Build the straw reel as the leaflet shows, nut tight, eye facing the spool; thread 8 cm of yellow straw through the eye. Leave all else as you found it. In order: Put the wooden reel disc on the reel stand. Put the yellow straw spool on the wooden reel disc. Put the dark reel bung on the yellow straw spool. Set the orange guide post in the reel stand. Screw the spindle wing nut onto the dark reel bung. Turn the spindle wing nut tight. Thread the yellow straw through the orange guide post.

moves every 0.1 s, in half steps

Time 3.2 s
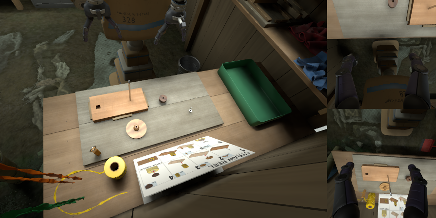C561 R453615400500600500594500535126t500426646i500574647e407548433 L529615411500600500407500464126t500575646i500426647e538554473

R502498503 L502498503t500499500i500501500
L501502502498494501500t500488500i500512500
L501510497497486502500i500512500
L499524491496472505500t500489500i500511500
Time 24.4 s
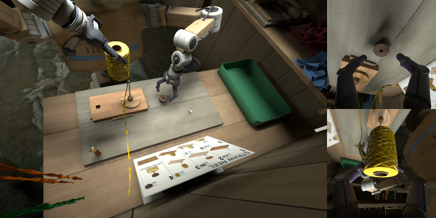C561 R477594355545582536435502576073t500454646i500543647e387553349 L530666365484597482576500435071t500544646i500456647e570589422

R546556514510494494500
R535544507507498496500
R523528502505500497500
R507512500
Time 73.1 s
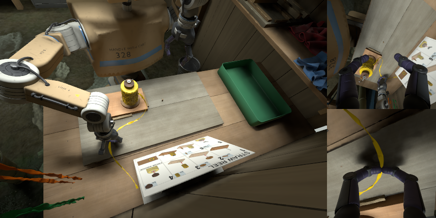C561 R466680303500600500400500510000t500493631i500507631e419590315 L532607374500600500576499435061t500539646i500462647e547544431

R449496555500528500500
R453498553503526501500
R463504544503520501500
R471508532501516502500
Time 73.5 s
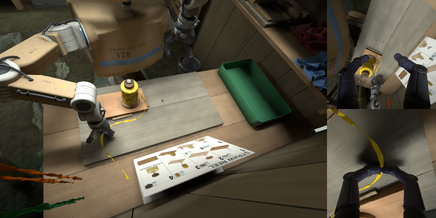C561 R457681312501600500404501526000t500493631i500507631e408591316 L532607374500600500576499435061t500539646i500462647e547544431

R485508518
R494506509
R499504503
hold
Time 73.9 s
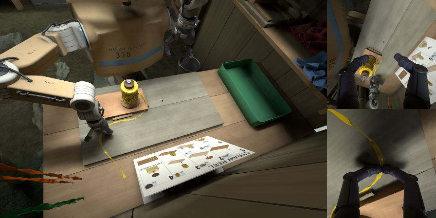C561 R456682313500600500404500529000t500493631i500507631e407592316 L532607374500600500576499435061t500539646i500462647e547544431

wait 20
Rt500500498i500498498
Rt500496499i500503499
Rt500493500i500507500
Ri500507500
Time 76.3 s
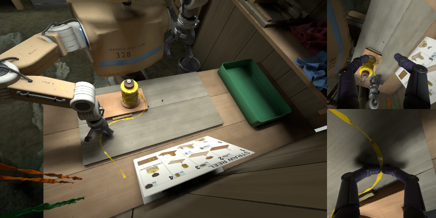C561 R456683313500600500404500528001t500490630i500508630e407593316 L532607374500600500576499435061t500539646i500462647e547544431

hold
hold
hold
R500494504
R500490504
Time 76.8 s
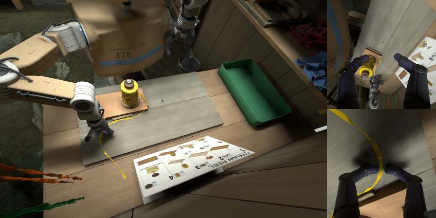C561 R456682314500600500404500528012t500486630i500514630e407592316 L532607374500600500576499435061t500539646i500462647e547544431

R501484502
R504474495500496500500e500482504
R506468487500486500500e505470509
R509468473500472500500e514464510
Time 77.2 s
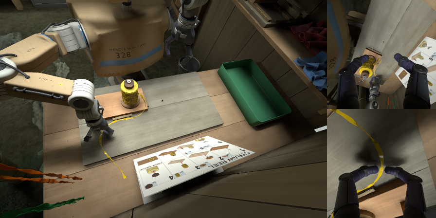C561 R456678312500600500403500525012t500486630i500514630e407589317 L532607374500600500576499435061t500539646i500462647e547544431

R513468459500458500500
R515470448500450500500
R516474443500446500500
R518480442500444500500
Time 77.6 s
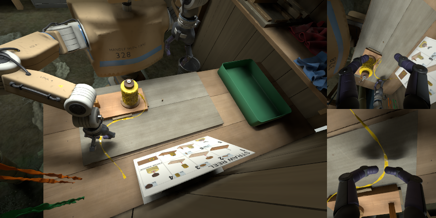C561 R459673303500600501400500496012t500486630i500514630e411584318 L532607374500600499576499435061t500539646i500462647e546544431

R518484442497444499500
R516488443497446499500
R515490448498450501500
R514492461500462500500
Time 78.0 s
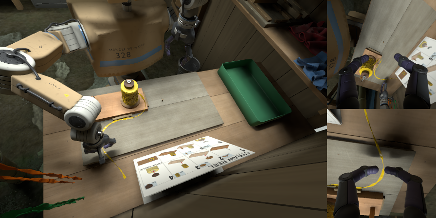C561 R462671291500600501409500458012t500486630i500514630e420583318 L532607374500600499576499435061t500539646i500462647e546544431

R509492476499474498500
R504494491497488499500
R502496499
hold
